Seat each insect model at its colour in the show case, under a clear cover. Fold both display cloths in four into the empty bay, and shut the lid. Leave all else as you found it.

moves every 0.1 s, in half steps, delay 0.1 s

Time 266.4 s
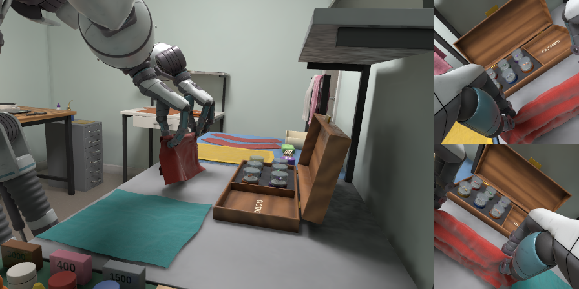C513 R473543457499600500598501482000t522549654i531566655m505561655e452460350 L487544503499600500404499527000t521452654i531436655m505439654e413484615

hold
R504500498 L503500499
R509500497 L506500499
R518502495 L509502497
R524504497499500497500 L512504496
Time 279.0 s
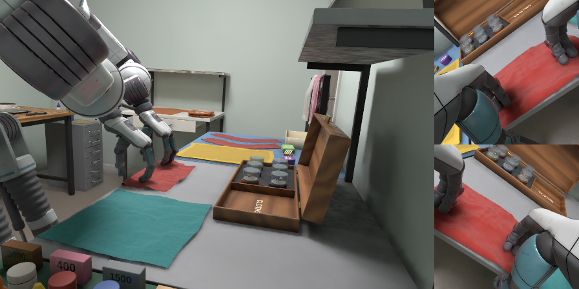C513 R443572466492600502598508482050t522523653i530594655m506593655e445492360 L450573510492600502404492527051t522478653i530407654m506407654e391489622

R496502502 L492500502i500500501
R497500501 L494502501
R497500501 L497502501
Ri500501501
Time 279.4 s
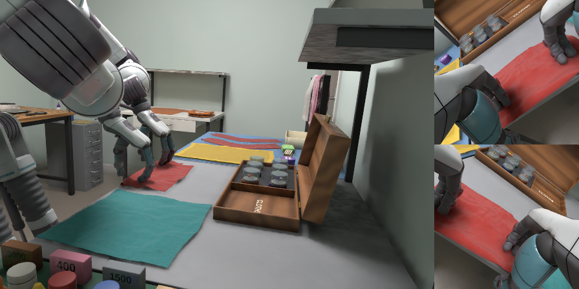C513 R442572466492600502598508482050t522523653i530593654m506593655e445492361 L448573510492600502404492527051t522478653i530406655m506407655e390489622

hold
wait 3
R502488501t500499500i500502500m500501500 L500492500t500499501i500502500m500502500e508492503
R503474499t500495500i500506500m500505500 L502480501t500499500i500501500m500501500
R505462489t500492500i500509500m500508500 L507468500500502500500t500491499i500506499m500503499
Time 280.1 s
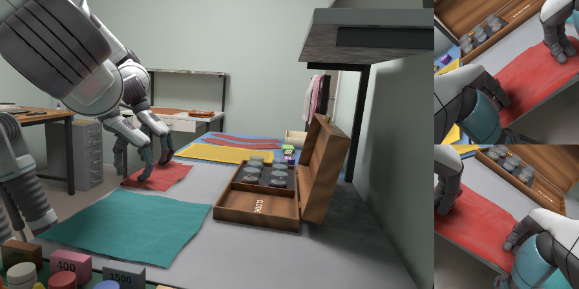C513 R442571467492600502598508482051t522522653i530594655m506594655e445492361 L448572510492600502404492527050t522478653i530407655m506408655e391488623

R506458473t500490500i500510500m500510500 L509468501500504500500t500498500i500502500m500502500
R507466449t500492500m500508500e488460449 L514476500501506498500t500496500i500503500m500502500
R512476431499500497500e478454432 L519488500499508497500t500501500i500499500
R511486421e467454423 L522496500499510497500t500501500
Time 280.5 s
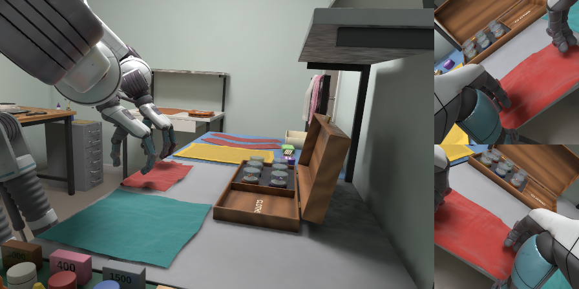C513 R444563460492600502598508482073t521512653i530605655m506605655e445487355 L450566510493600503405492530042t522473653i530411655m506410654e392485624

R512486420499500497500e459456420 L523498501498510499500
R512486420499500497500e455454420 L523496501499510497500
R511484421e449454421 L522496503498510496500
R511484421499500497500e444454425 L521496502498510496500
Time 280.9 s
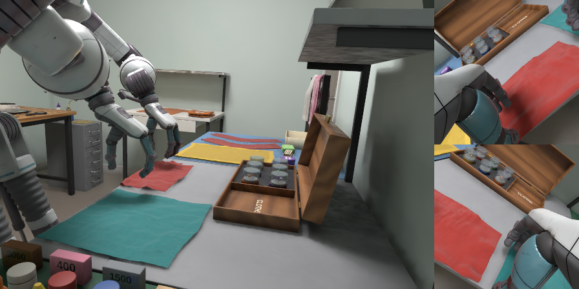C513 R447561444494600501598506482074t521511653i530605655m506606655e437477339 L455566510495600502407494536044t522474653i530410654m506410654e393483624

R511486421499502497500e440454427 L522496503499510497500
R511486421e437452429 L523496501499510497500
R511488421499500497500e433454431 L523498501499512497500
R510494420e428458435 L522504503498510499500
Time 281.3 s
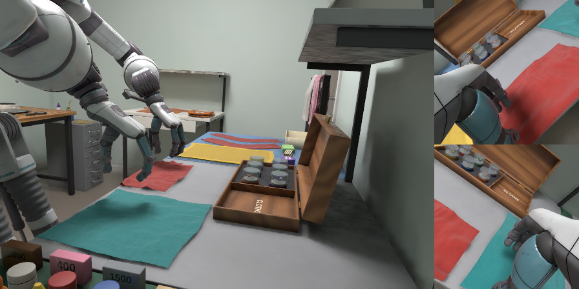C513 R449558428496600501598504481074t521511653i530605655m506606655e426468324 L460565511497600502410496543044t522474653i530410654m506410654e394481625

R510500420499500497500e423462439 L524506504498510499500
R511504418e421462445 L525506502498510499500
R511504418e421462450 L525506502499510497500
R509506417499500497500e418466453 L525510502498510499500
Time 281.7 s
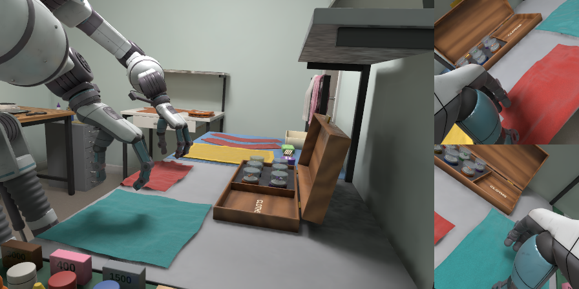C513 R451557412498600501598502482074t521511653i530605655m506606655e411460312 L465566511498600501413497550044t522474653i530410654m506410654e396480625

R510504420e417468459 L525508502498510499500
R510504420e419468463 L527506503499510497500
R510504420e422470470 L525506502499510497500
R509508422499502497500e427476473 L523512501498510499500
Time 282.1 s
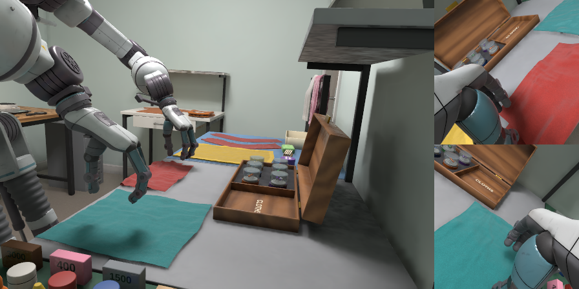C513 R453558395499600500598501482074t521511653i530605655m506606655e394453303 L470567512499600501417499556044t522474653i530410654m506410654e398479624

R511502428 L526504500498508499500
R507504442 L516506501498508499500
R505502460 L512504501
R503500481 L506502502
